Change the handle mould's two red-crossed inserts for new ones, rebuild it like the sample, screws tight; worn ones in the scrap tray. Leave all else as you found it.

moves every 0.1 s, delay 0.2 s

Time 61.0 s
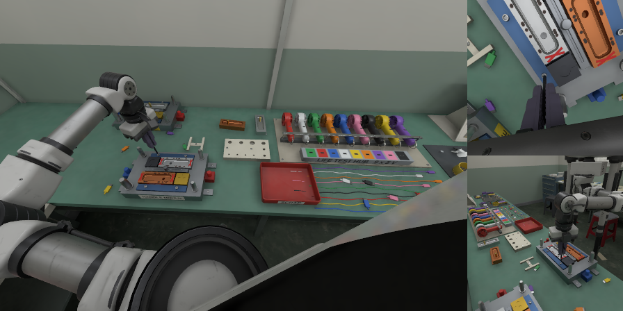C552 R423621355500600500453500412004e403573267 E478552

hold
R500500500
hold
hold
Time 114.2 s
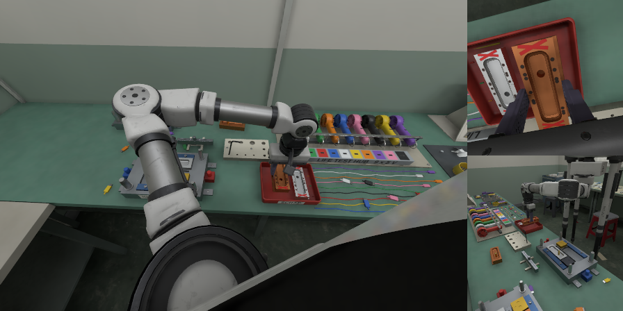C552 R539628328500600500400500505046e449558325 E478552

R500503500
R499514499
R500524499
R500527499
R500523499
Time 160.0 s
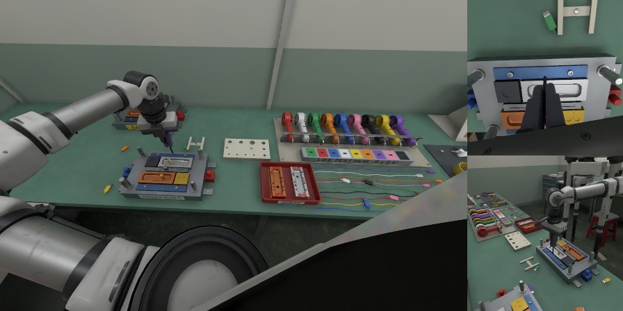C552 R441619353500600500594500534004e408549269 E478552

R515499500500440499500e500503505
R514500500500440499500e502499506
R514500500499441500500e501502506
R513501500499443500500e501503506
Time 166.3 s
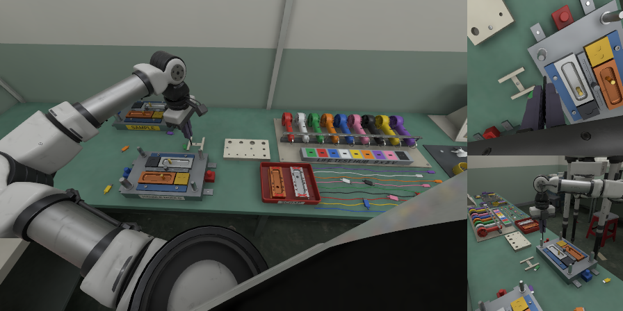C552 R466608356500600500486500401004e411556284 E478552

R559507511500451499500
R545516508500458500500
R529525505500466500500
R514532503500474499500
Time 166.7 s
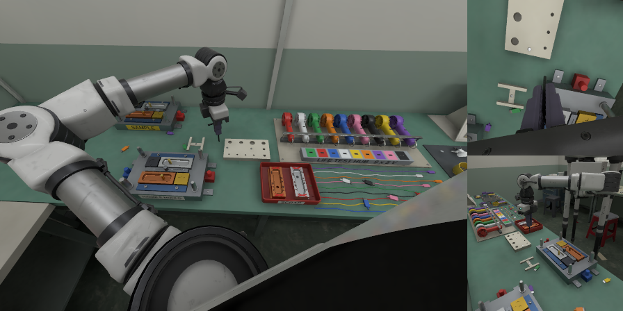C552 R489611360500600500550500414004e422550299 E478552

R506535502500479499500
R502532500500484500500
R501526500501488500500
R500515499501493500500
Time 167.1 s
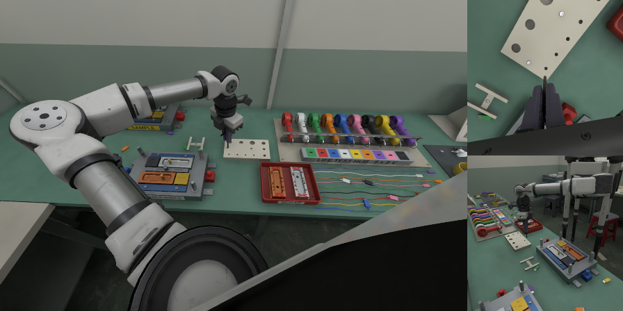C552 R493625361500600500576499435004e424554303 E478552

hold
hold
hold
R501501501
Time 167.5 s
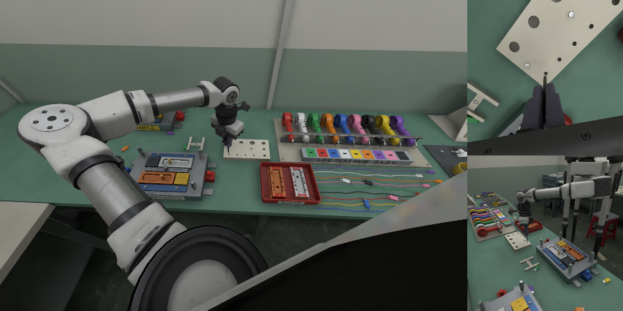C552 R493628361501600501579500438004e424555303 E478552

R502503501499501501500
R502506500
R501507500
R500508500
R500508500
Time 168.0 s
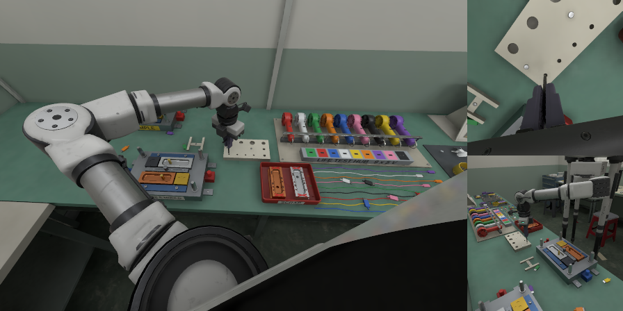C552 R493630361500600500578500438004e425556304 E478552

R500508500
R500507500
R500504500
hold
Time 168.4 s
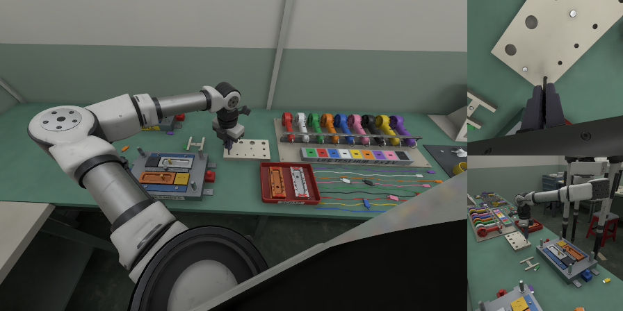C552 R493633361500600500578500438004e425557305 E478552

hold
R500500500500500500522
hold
hold
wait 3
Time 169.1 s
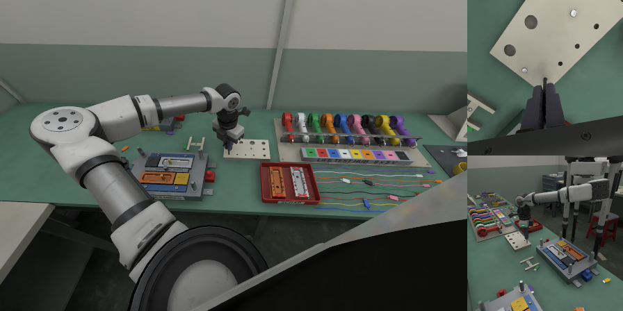C552 R493633361500600500578500438015e425558305 E478552

hold
hold
R500490500
R500478500
R500467499
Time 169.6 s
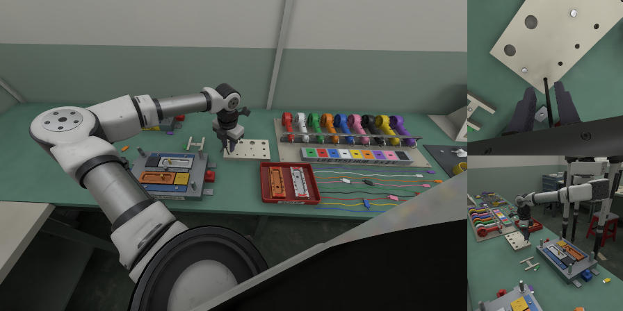C552 R493633361500600500578500438026e425557305 E478552

R500464498499503502496
R500469494496513509500
R501479490494524517500
R504489485494533523500
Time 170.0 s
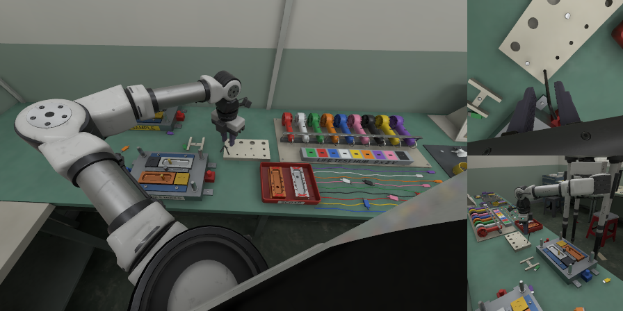C552 R493620360498600499576501435026e427550304 E478552

R505495482495537526500
R506497482498540528500e530492521
R506498485501541529500e528495519
R507503490505541528500e528492516
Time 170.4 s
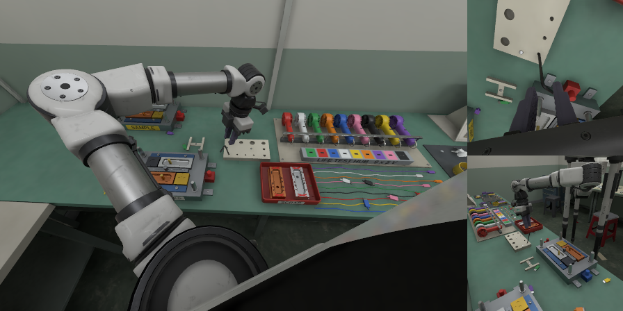C552 R494616354465594501536514408022e439542312 E478552

R506509495507541527500
R504519500509540524500
R502525505509536520500
R500524507508526513500
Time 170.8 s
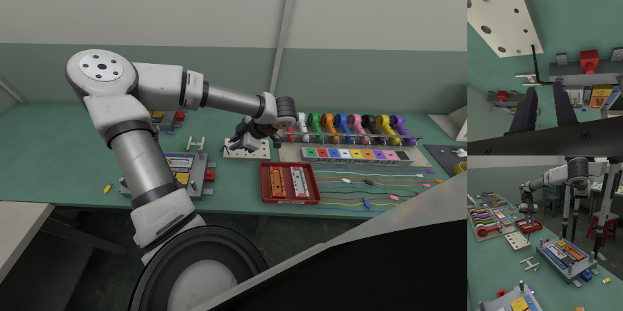C552 R497618351442573535472523407022e450538318 E478552

R498518508505515507500
R497510506502507503500
hold
hold
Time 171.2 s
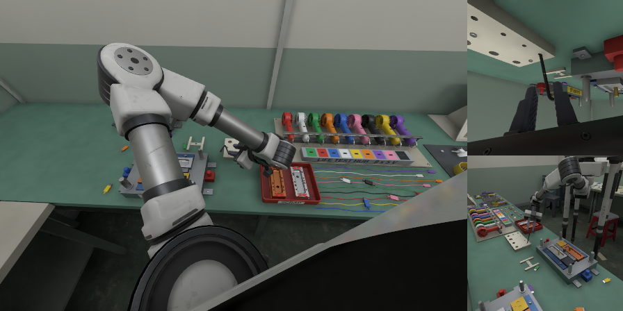C552 R496626353446559560440524423022e454539321 E478552

hold
R496505504501498499500
R491510508502496499500
R489512511
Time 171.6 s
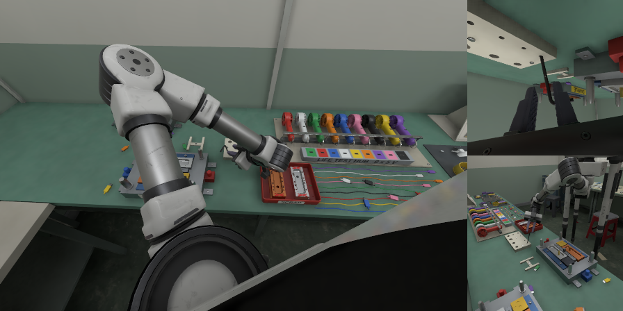C552 R496627354447559561439523424022e454540321 E478552

R490510510501499500500
R493506506
R497503502
hold
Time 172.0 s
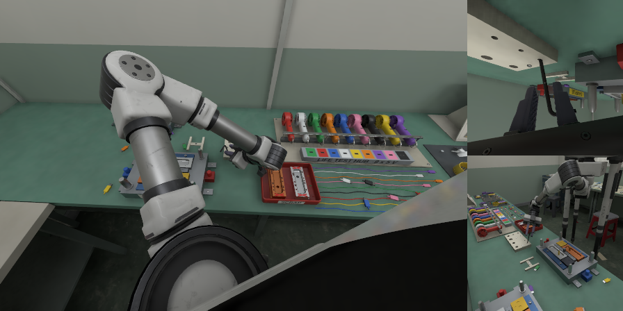C552 R492631358445558560442525422022e452542321 E478552

R501500500500500500478
hold
hold
hold
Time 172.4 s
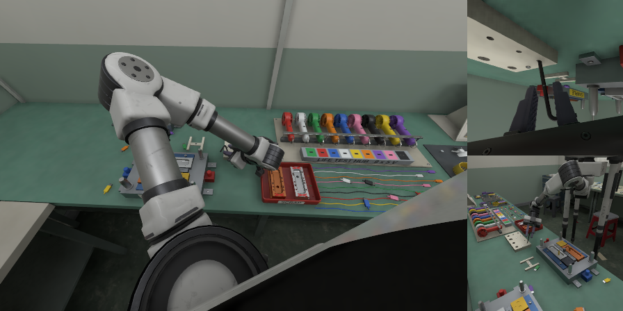C552 R492631358445558560442525422022e452542321 E478552

hold
hold
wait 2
R499493499e491504497
R498486497e484506494
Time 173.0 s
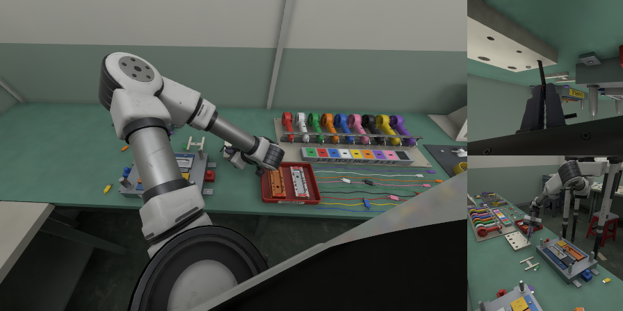C552 R492631358445558560442525422005e452542321 E478552

R497479496499498498500e482498489
R496478499498494495500e484492487
R489483511495486488500
R481492525492479480500
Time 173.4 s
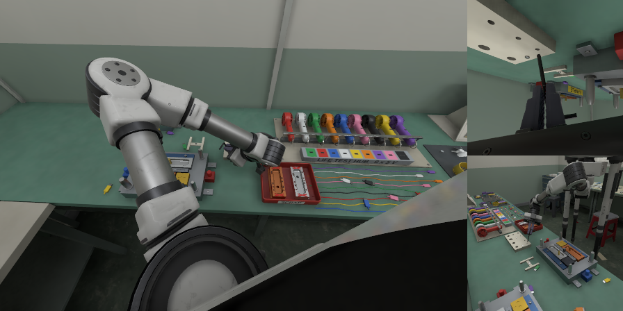C552 R491623357445562556448526419005e446542317 E478552

R474500539490473472500
R470504548491470467500
R469505554493469465500
R470504556496470464500
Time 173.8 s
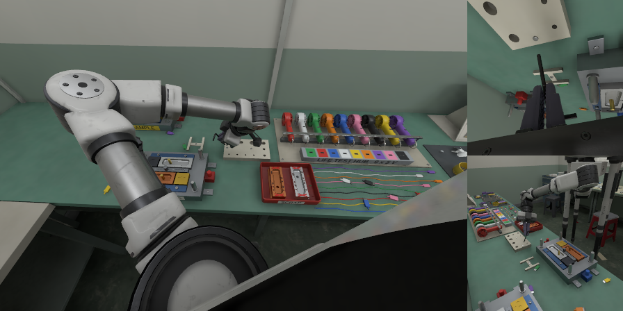C552 R482623371455584530487527405005e433548310 E478552

R471503557500471464500
R471503559503472464500
R472502560507473464500
R473503560510474466500
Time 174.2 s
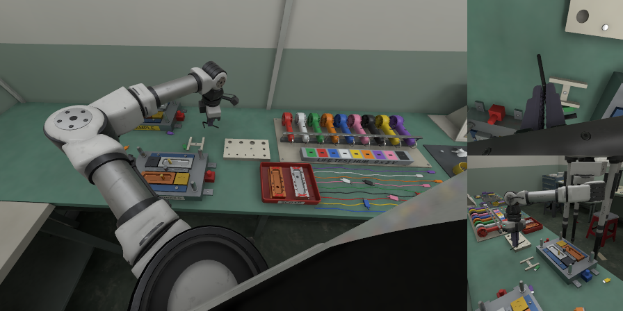C552 R470624394494599516538517409005e426563308 E478552

R478510551512477470500
R484519540512481475500
R491528525511485481500
R497532514510489486500
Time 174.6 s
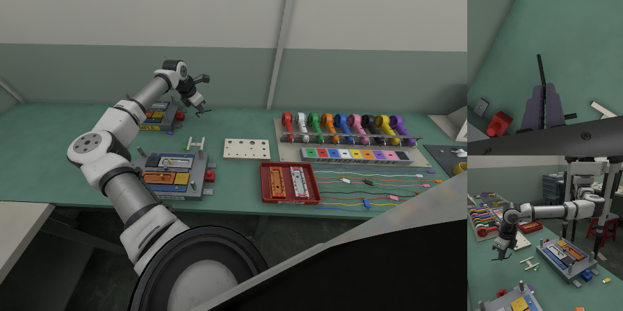C552 R460629416530589535572503431005e424579307 E478552

R501532506508492490500
R503526503506494493500
R502515501
R501506500502499499500
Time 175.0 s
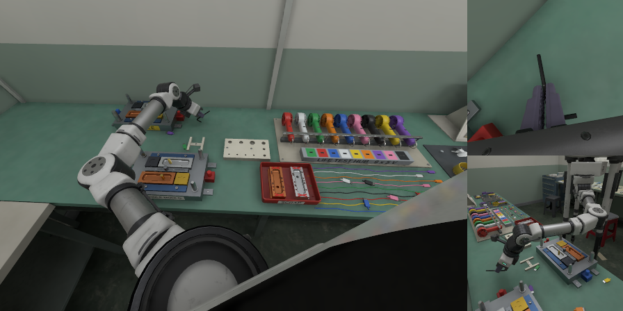C552 R460640419537580548579499439005e422592302 E478552

hold
R501500500500500500500
hold
R501503500
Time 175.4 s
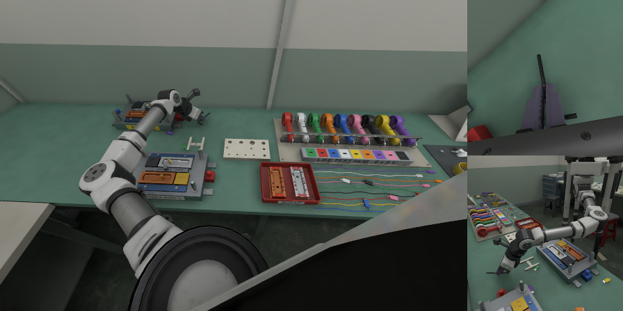C552 R460641419537579548580500439005e421594302 E478552

R500510500
R500514500500501501500
R501513501
R501508500
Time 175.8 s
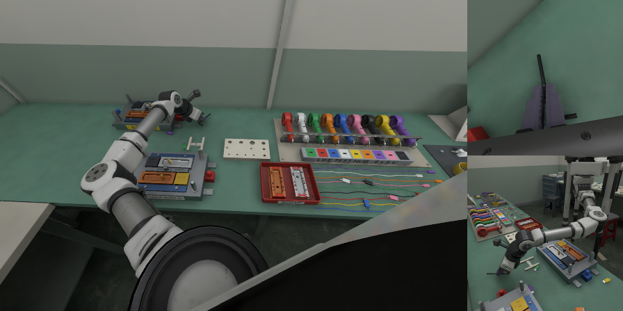C552 R461644419537580548579500439005e422595302 E478552

R500504500
R500503499499500500500
hold
hold
R500503500499500500515
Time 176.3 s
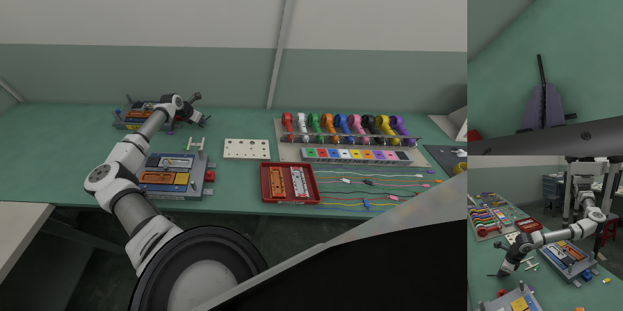C552 R461645419537580548579500439005e422596302 E478552

hold
hold
hold
hold
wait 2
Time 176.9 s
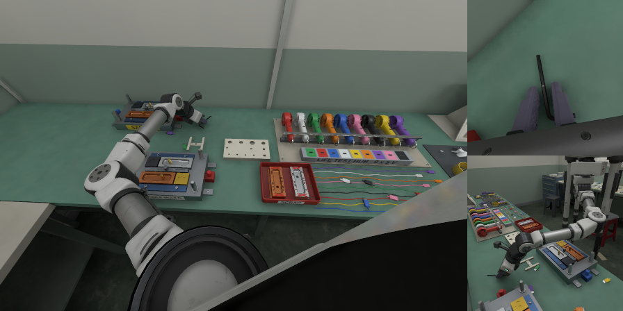C552 R461645419537580547579500439019e422596302 E478552

hold
R498493501
R498483500499500501500
R499471500496500503500
R500465498492500507540
R499462497487500510500
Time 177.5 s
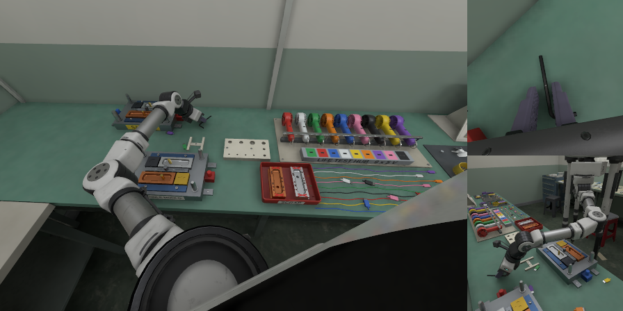C552 R460640419536582546579500439020e422591303 E478552

R498462496484500512500
R498468497486500510500
R499477497490500507500
R498489498495500504500
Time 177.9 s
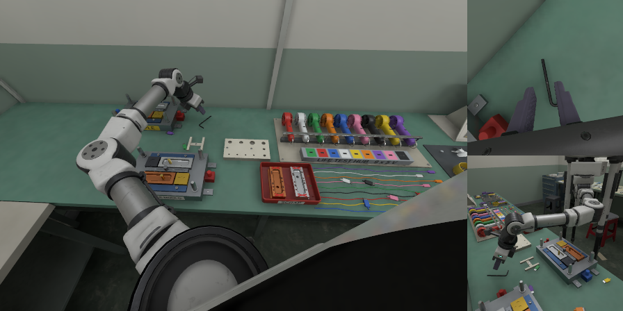C552 R460626418524592531579500439041e428575312 E478552

R499496499498500502500
R500500500
hold
hold
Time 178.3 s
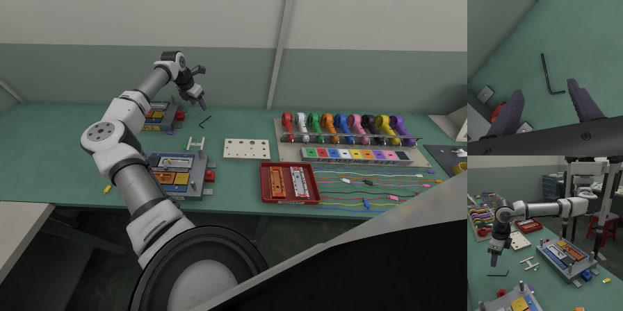C552 R459622417519595525579500439060e431572314 E478552

hold
hold
R499501500
R499502500
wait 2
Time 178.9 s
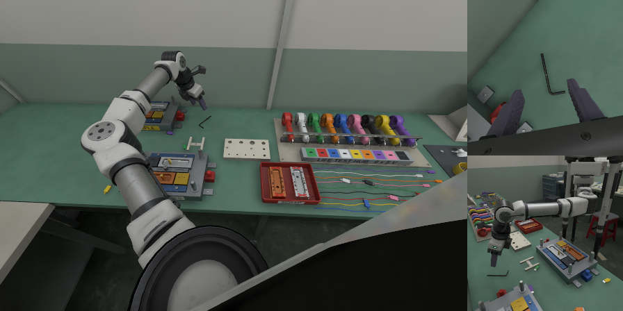C552 R459622417519595525579500439060e430572314 E478552

hold
hold
hold
hold
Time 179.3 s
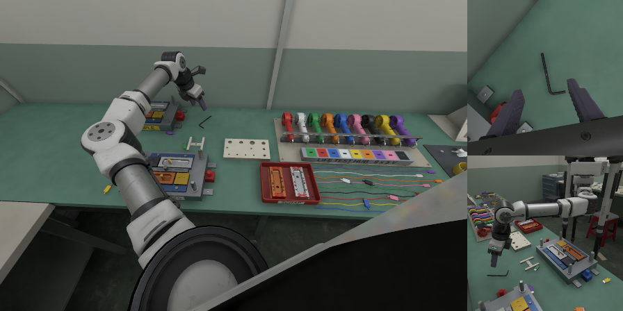C552 R459622417519595525579500439060e430572314 E478552

hold
hold
hold
hold
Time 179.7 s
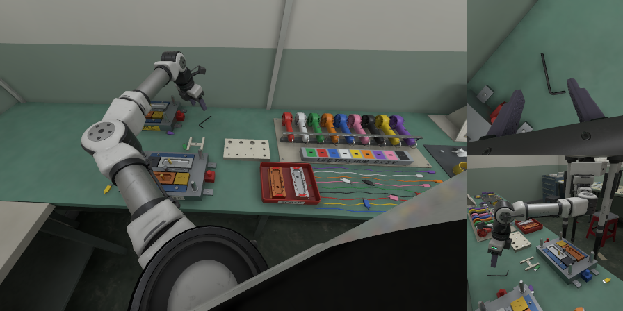C552 R459622417519595525579500439060e430572314 E478552

done
